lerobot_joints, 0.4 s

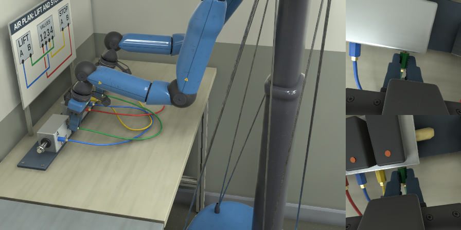R joints -31 27 69 0 -79 19, 583 85 63, 27 16 -95, 22 -97 -10, 14. L joints 16 8 98 2 -89 -3, 526 335 61, 28 5 -96, 22 -98 2, 14. Torso joints 775. Base. Camera -396 1484 925, 37 -78 -50, -90 -43 0
{"right_j1.pos": -30.8, "right_j2.pos": 27.3, "right_j3.pos": 69.3, "right_j4.pos": -0.1, "right_j5.pos": -78.5, "right_j6.pos": 18.7, "right_grip.pos": 15, "left_j1.pos": 15.8, "left_j2.pos": 7.6, "left_j3.pos": 98.0, "left_j4.pos": 1.7, "left_j5.pos": -89.3, "left_j6.pos": -2.7, "left_grip.pos": 15, "t1.pos": 774.9, "forward.pos": 0.0, "left.pos": 0.0, "turn_left.pos": 0.0}

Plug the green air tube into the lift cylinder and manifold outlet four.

{"right_j1.pos": -30.2, "right_j2.pos": 31.0, "right_j3.pos": 62.9, "right_j4.pos": 0.1, "right_j5.pos": -75.7, "right_j6.pos": 18.1, "right_grip.pos": 0, "left_j1.pos": 15.7, "left_j2.pos": 10.5, "left_j3.pos": 93.9, "left_j4.pos": 1.7, "left_j5.pos": -87.7, "left_j6.pos": -2.7, "left_grip.pos": 0, "t1.pos": 775.0, "forward.pos": -0.4, "left.pos": -0.1, "turn_left.pos": 0.0}
